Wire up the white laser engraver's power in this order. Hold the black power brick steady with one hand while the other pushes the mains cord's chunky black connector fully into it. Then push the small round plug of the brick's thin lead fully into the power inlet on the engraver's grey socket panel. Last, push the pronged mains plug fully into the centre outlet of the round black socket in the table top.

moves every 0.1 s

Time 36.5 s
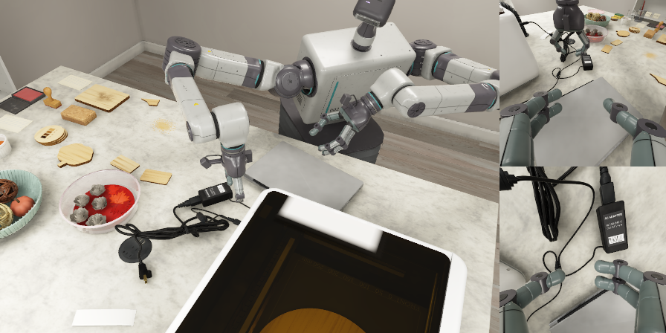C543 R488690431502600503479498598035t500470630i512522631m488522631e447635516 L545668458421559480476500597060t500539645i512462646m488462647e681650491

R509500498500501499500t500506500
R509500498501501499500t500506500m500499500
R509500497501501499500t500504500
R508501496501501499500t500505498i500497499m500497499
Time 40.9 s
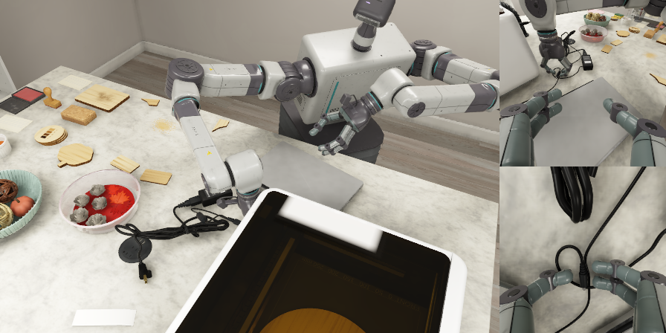C543 R499711418509599506487495599023t500479629i512519630m488520630e450644498 L545668458421559480476500597060t500539645i512462646m488462647e681650491

Ri500496500m500496500
Rt500504500i500496500m500496500
Ri500496500m500496500
Rt500503500i500496500m500496500
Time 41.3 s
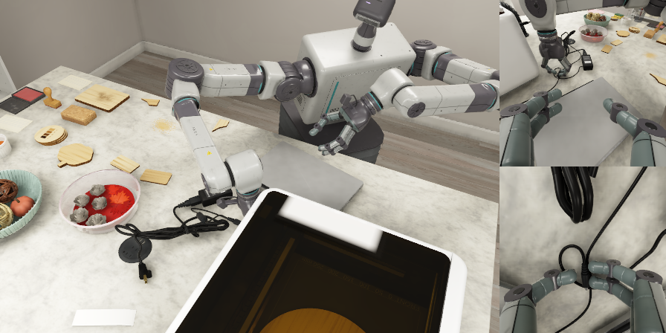C543 R499711418509599506487495599014t500484629i512514630m488515630e450644498 L545668458421559481476500597060t500539645i512462646m488462647e681650491

Rt500503500i500496500m500495500
Rt500504500i500496500m500501500
Rt500504500i500496500m500502500
Rt500504500i500495500m500502500
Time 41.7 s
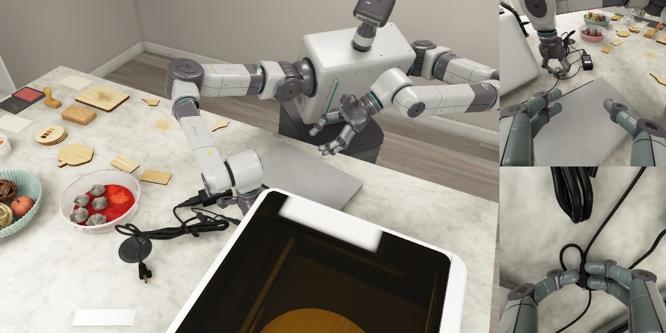C543 R499711418509599506487495599007t500487630i512511630m488514630e450644498 L545668458421559481476500597060t500539645i512462646m488462647e681650491

Rt500499500i500500501m500499500
Rt500502498i500498499m500496499
Rt500503498i500497498
R500499502
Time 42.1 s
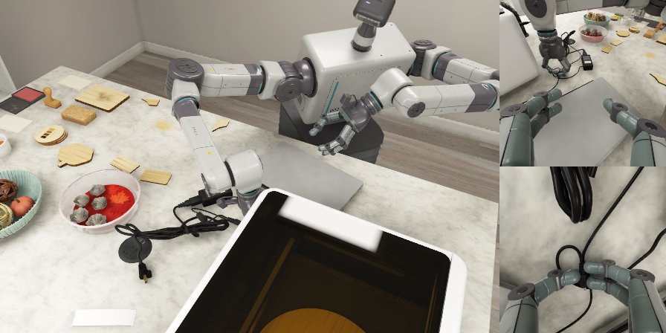C543 R499711418509599506487495599005t500488629i512509630m488512630e451643498 L545668458421559481476500597060t500539645i512462646m488462647e681650491

hold
hold
R500497502
R499496501
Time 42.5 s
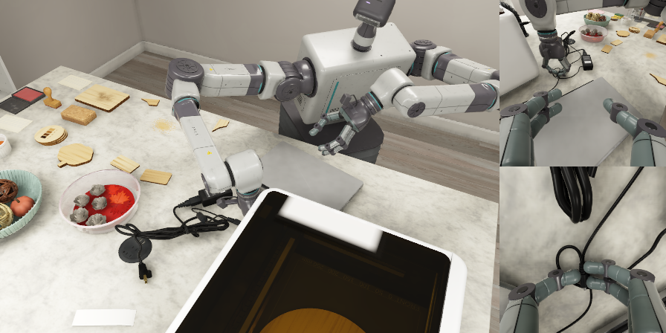C543 R499711418509599506487495599005t500489629i512509630m488512630e450643498 L545668458421559480476500597060t500539645i512462646m488462647e681650491

R497494499499502500500
R496493496499505500500
R494494494500510500500
R492496492500513500500
